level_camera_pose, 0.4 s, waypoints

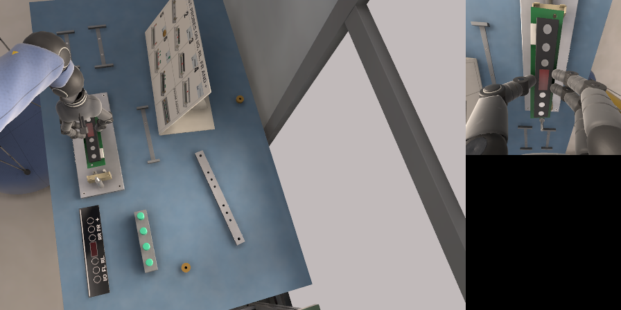R -266 1039 452, 0 100 -1, -97 0 -26, 28, tips 0 -26 176, 15 25 178, -15 25 178. Base. Camera 2002, 15 93 35, 99 -16 0
R434760363500600499403500474028t500500500i500500500m500500500 B500500500

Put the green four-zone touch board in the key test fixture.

R433763363500600500403500474013t500513496i500489497m500489497
